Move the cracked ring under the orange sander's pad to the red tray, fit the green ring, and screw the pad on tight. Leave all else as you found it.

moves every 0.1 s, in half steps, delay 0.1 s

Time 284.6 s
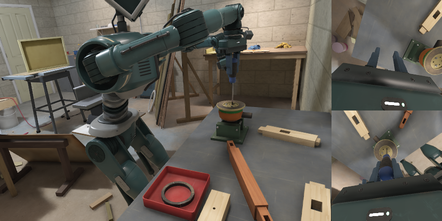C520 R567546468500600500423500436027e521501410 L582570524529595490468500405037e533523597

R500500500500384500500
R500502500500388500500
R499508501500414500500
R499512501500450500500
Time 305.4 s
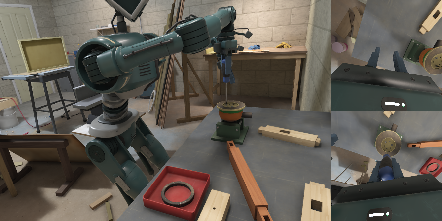C520 R562548475500600500500500400028e522505413 L582570524529595490468500405037e533523597

R500504500499618501500
R500504500500618500500
R500504500500618500500
R500504500500618500500
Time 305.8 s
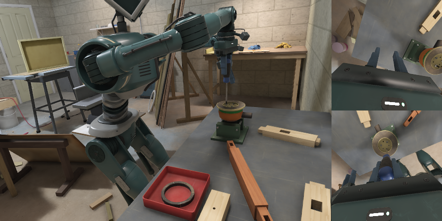C520 R562548475500600500419500441028e522502413 L582570524529595490468500405037e533523597

R500504500500616500500
R500504500500618500500
R500504500500618500500
R500504500501618501500
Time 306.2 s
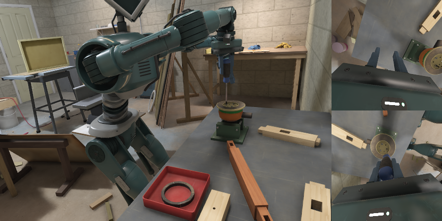C520 R562548475500600500402500521028e521500413 L582570524529595490468500405037e533523597

R500504500501618501500
R500504500499618501500
R500504500499618501500
R500504500499616501500
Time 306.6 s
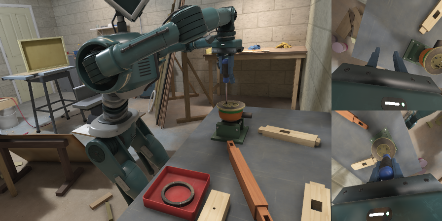C520 R562548475500600500441500581028e520498413 L582570524529595490468500405037e533523597

R500504500500616500500
R499504501499616501500e493478507
R499504501499618501500
R499504501499618501500
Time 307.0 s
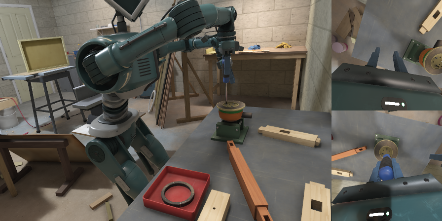C520 R562547475500600500530500595028e519493414 L582570524529595490468500405037e533523597

R499504501500618500500
R500504500500616500500
R500504500500616500500
R500504500501618501500
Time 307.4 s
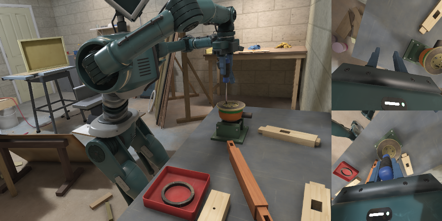C520 R562547475500600500586500550028e517489415 L582570524529595490468500405037e533523597

R500504500500610500500
R499504501499570501500
R500504503499528501500
hold
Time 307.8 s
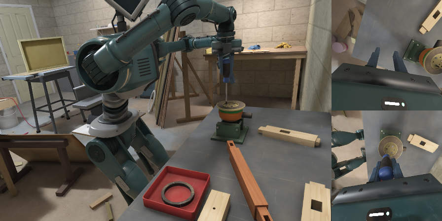C520 R562547475500600500598500481028e516486417 L582570524529595490468500405037e533523597

hold
R499496499
R499490499500490500500
R499488499500452500500
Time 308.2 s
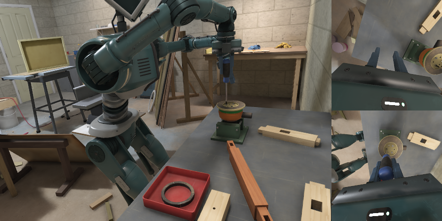C520 R562547475500600500598500479028e515485417 L582570524529595490468500405037e533523597

R500494500500410500500
R500498500500388500500
R500500500500384500500
R500500500500384500500
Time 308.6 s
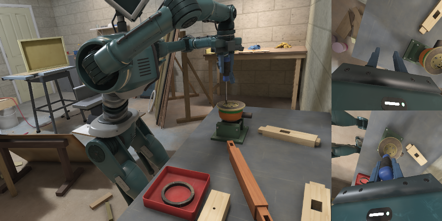C520 R562546475500600500591500541028e517489415 L582570524529595490468500405037e533523597

R500500500500384500500
R501500499500384500500e507516496
R500500500500384500500
R500500500500384500500
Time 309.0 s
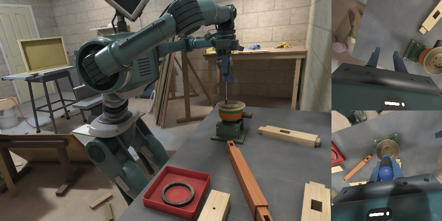C520 R562546475500600500541500591028e518492414 L582570524529595490468500405037e533523597

R500500500500382500500
R500500500500384500500
R500500500500384500500
R500500500500384500500
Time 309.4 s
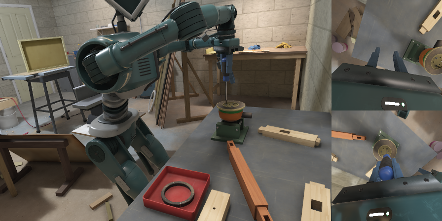C520 R562546475500600500460500592028e520496413 L582570524529595490468500405037e533523597

R500498500500384500500
R500500500500382500500
R501500501500382500500
R501500501500384500500
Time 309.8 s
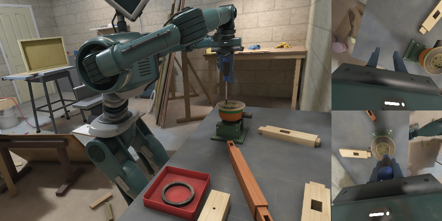C520 R562546475500600500402500521028e521501413 L582570524529595490468500405037e533523597

R500500500500384500500
R499500499500384500500
R500500500500384500500
R499500501500384500500
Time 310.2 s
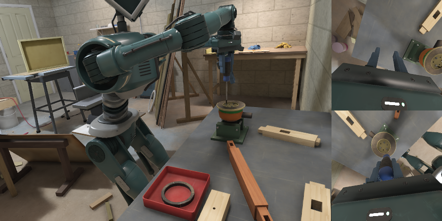C520 R562546475500600500413500451028e522503413 L582570524529595490468500405037e533523597

R499502501500388500500
R500508500500414500500
R500512500500450500500
R500508500500518500500
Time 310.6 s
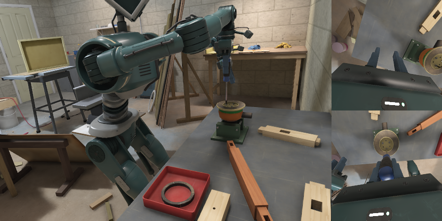C520 R562547475500600500474500403028e523506413 L582570524529595490468500405037e533523597

R500504500500578500500e497488500
R500502500500610500500
R500502500499618501500
R501502499500616500500
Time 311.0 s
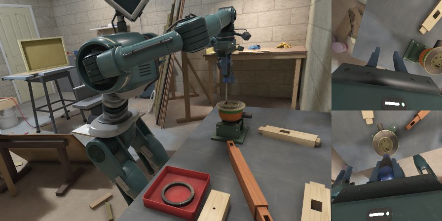C520 R562548475500600500428500430028e522504413 L582570524529595490468500405037e533523597

R501502499500618500500
R500502500500616500500
R500502500500616500500
R500504500500618500500
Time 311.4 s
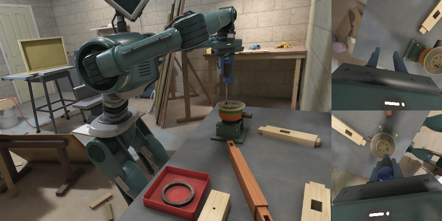C520 R562548475500600500400500496028e522502413 L582570524529595490468500405037e533523597

R500504500500618500500
R500502500500616500500
R500502500500616500500
R500502500500618500500e494480503
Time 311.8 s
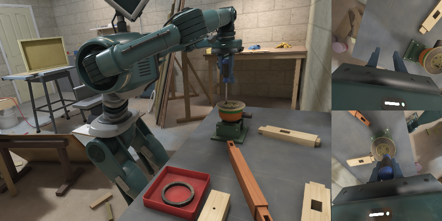C520 R562548475500600500438500579028e521499413 L582570524529595490468500405037e533523597

R500502500500616500500
R500502500499616501500
R500502500499618501500
R500502500500616500500
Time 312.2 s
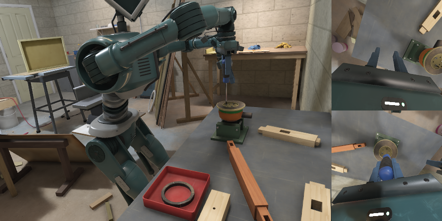C520 R562548475500600500507500600028e520496413 L582570524529595490468500405037e533523597

R499504499500618500500
R500504500500618500500e490476507
R500504500499616501500
R500504500499616501500
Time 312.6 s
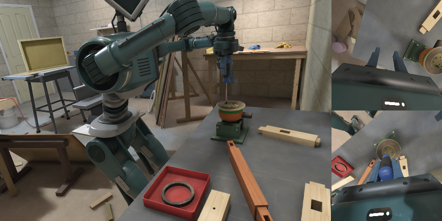C520 R562548475500600500585500553028e517490415 L582570524529595490468500405037e533523597

R500504500499610501500
R500504500500570500500
R500504500500528500500
hold
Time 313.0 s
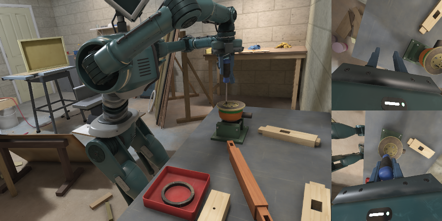C520 R562548475500600500600500494028e516487416 L582570524529595490468500405037e533523597

hold
R500496500
R500490500499490501500
R500488500500452500500
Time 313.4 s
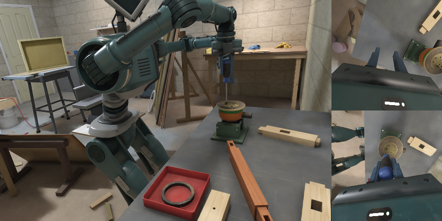C520 R562548475500600500600500492028e516487416 L582570524529595490468500405037e533523597

R499494501500410500500
R499498499500388500500
R501498499500384500500
R501498499500384500500
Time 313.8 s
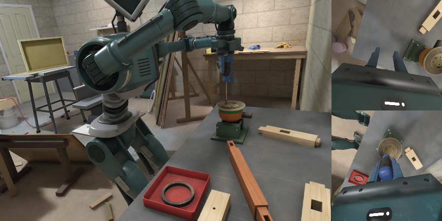C520 R562546475500600500585500553028e518491415 L582570524529595490468500405037e533523597

R500500500500384500500
R500500500500384500500
R500500500500382500500
R500500500500384500500
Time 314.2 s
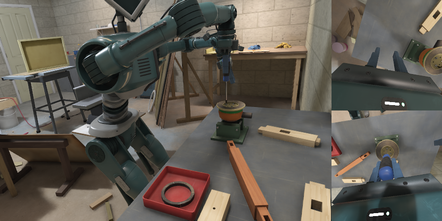C520 R562546475500600500517500598028e519495414 L582570524529595490468500405037e533523597

R500500500500384500500
R500500500500382500500
R500500500500384500500
R500500500500384500500
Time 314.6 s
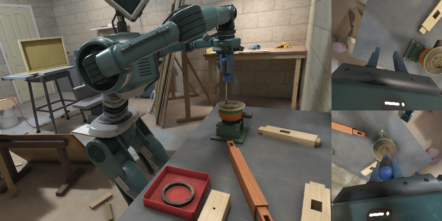C520 R562546475500600499447500585028e520498413 L582570524529595490468500405037e533523597

R500500500500382500500e503510497
R500500500500382500500
R500500500500384500500
R500500500500384500500
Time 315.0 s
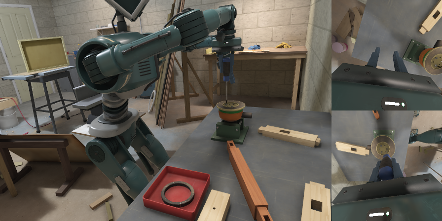C520 R562546475500600500400500507028e521502413 L582570524529595490468500405037e533523597

R500500500500384500500
R499500501500384500500
R499500501500382500500
R500500500500382500500
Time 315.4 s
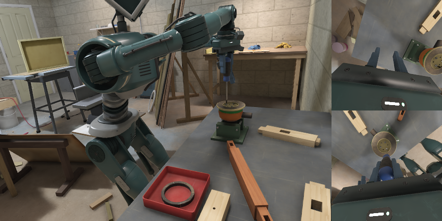C520 R562546475500600500427500431028e522504413 L582570524529595490468500405037e533523597

R500502500500388500500
R500508500500414500500
R500512500500452500500
R500510500500518500500
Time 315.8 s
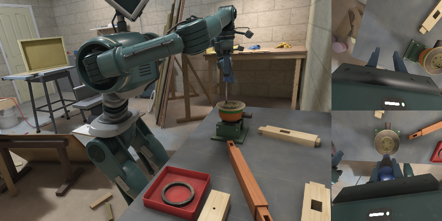C520 R562547475500600500484500401028e523506413 L582570524529595490468500405037e533523597

R500504500500578500500
R500502500499612501500
R500502500499618501500
R500502500500616500500
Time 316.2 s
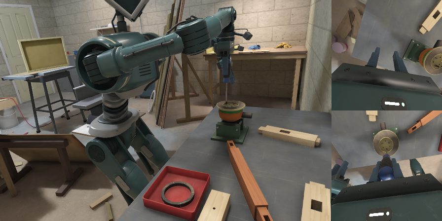C520 R562548475500600500438500421028e522505413 L582570524529595490468500405037e533523597

R500502500500616500500
R501502499500616500500e494486497
R501502499500618500500
R500502500500618500500
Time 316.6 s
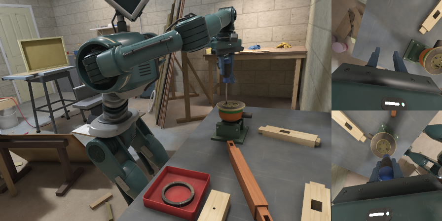C520 R562548475500600500402500482027e522504413 L582570524529595490468500405037e533523597

R500502500500616500500
R500502500500616500500
R500502500499616501500
R500502500499616501500e494482503
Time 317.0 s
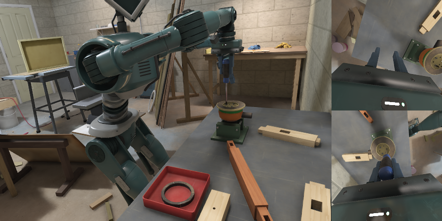C520 R562548475500600500421500561027e521501413 L582570524529595490468500405037e533523597

R500502500500618500500
R499502499500616500500
R500502500500616500500
R500502500499616501500
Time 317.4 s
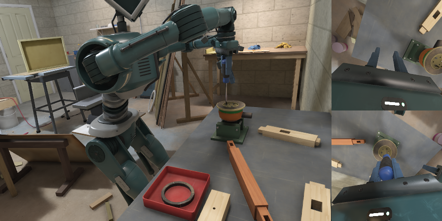C520 R562548475500600500503500600027e520496413 L582570524529595490468500405037e533523597

R500502500499616501500
R500502500500616500500
R500502500500616500500e490474507
R500502500499616501500
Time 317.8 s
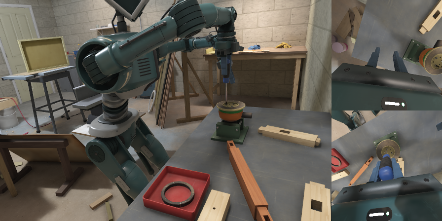C520 R562548475500600500576500565027e518492414 L582570524529595490468500405037e533523597

R500502500499610501500
R500502500500572500500
R499502499500528500500
hold
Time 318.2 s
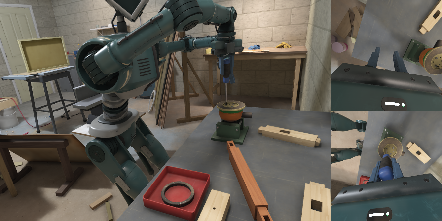C520 R562548475500600500600500509027e517489415 L582570524529595490468500405037e533523597

R500502500
hold
R500496500
R500490500500492500500
R500488500500452500500
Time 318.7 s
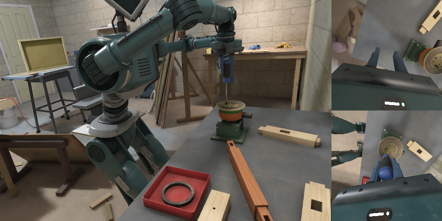C520 R562548475500600500600500507027e517489415 L582570524529595490468500405037e533523597

R500492500500410500500
R499498499500388500500
R500500500500384500500
R500500500500384500500
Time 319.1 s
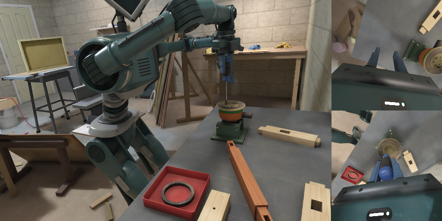C520 R562546475500600500583500556028e518491414 L582570524529595490468500405037e533523597

R500500500500382500500
R501500499500384500500
R500500500500384500500
R500500500500384500500
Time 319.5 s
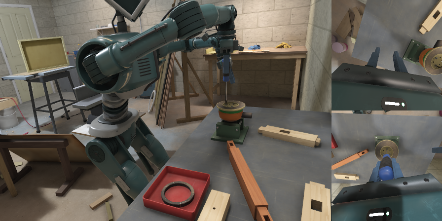C520 R562546475500600500503500600028e520497413 L582570524529595490468500405037e533523597

R500500500500382500500
R500500500501382499500
R500500500501384499500
R500500500500384500500
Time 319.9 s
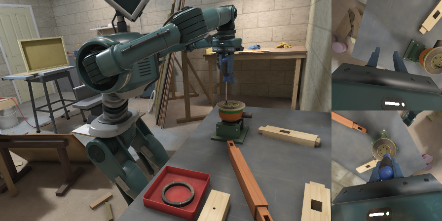C520 R562546475500600500435500576028e521500413 L582570524529595490468500405037e533523597

R501500501500384500500
R501500501500384500500
R500498500499382499500
R500500500499384499500
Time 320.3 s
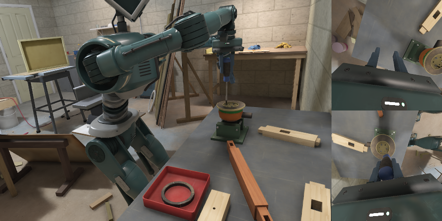C520 R562546475500600500400500504028e522503413 L582570524529595490468500405037e533523597

R499500501500384500500
R500500500500384500500
R500500500500382500500
R500502500500382500500
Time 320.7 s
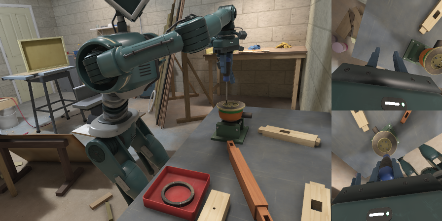C520 R562546475500600500430500429028e522505413 L582570524529595490468500405037e533523597

R500502500500388500500
R499506499500414500500
R497512500500452500500
R500510500500518500500
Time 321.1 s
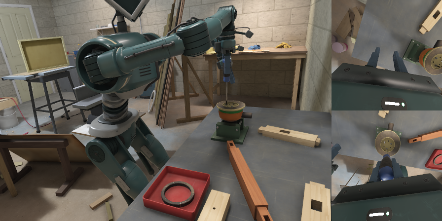C520 R562547475500600500498500400028e523508413 L582570524529595490468500405037e533523597

R500504500499578501500
R500502500499610501500e496488499
R500502500500618500500
R500502500500618500500
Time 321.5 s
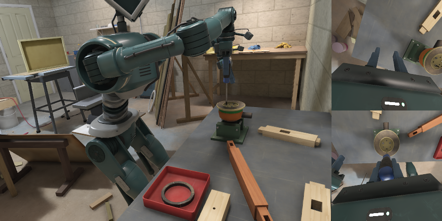C520 R562548475500600500460500408028e523507413 L582570524529595490468500405037e533523597

R501502499500618500500
R501502499500616500500
R501502499500616500500
R500502500500616500500
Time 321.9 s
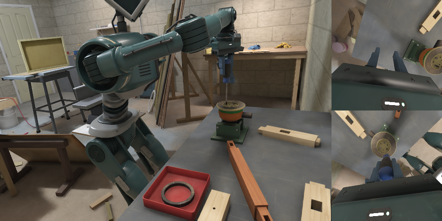C520 R562548475500600500405500469027e522505413 L582570524529595490468500405037e533523597

R500502500500618500500
R500502500500616500500e494482500
R500502500500618500500
R500502500499618501500
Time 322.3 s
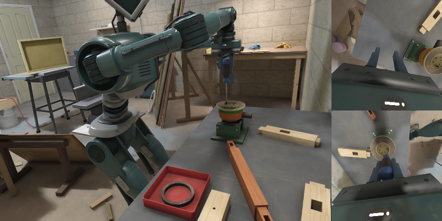C520 R562548475500600500413500549027e521502413 L582570524529595490468500405037e533523597

R500502500499616501500
R500502500500616500500
R499502499500616500500
R499502499500618500500
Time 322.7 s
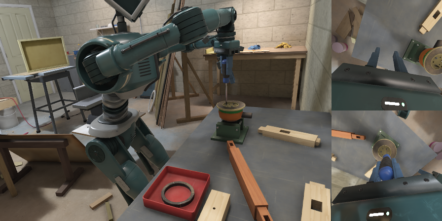C520 R562548475500600500478500598027e520499413 L582570524529595490468500405037e533523597

R500502500499616501500
R500502500499616501500
R500502500499616501500
R500502500500616500500
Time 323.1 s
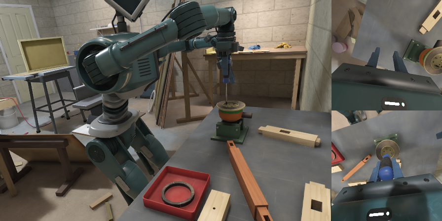C520 R562548475500600500558500581027e519495413 L582570524529595490468500405037e533523597

R500502500500610500500
R500502500500570500500
R500502500499528501500
hold
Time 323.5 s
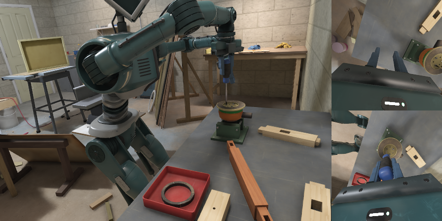C520 R562548475500600500597500524027e518492414 L582570524529595490468500405037e533523597

hold
R499496499
R499490499500490500500
R499488499500452500500
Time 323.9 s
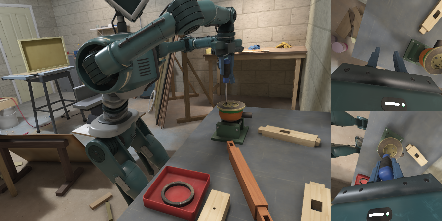C520 R562548475500600500598500522027e518492414 L582570524529595490468500405037e533523597

R500492500500412500500
R501498499500388500500
R501500499500384500500
R500500500500382500500
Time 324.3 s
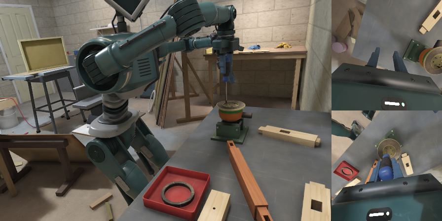C520 R562546475500600500574500567027e519494414 L582570524529595490468500405037e533523597

R499500501500384500500
R500500500500384500500e504510499
R500500500500384500500
R500498500500384500500
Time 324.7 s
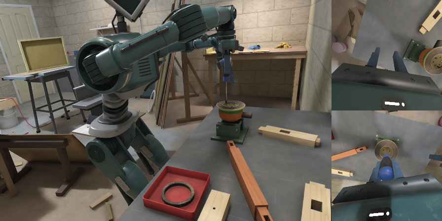C520 R562547475500600500499500600027e520497413 L582570524529595490468500405037e533523597

R500500500500384500500
R501500501500384500500
R501500501500382500500
R500500500500382500500
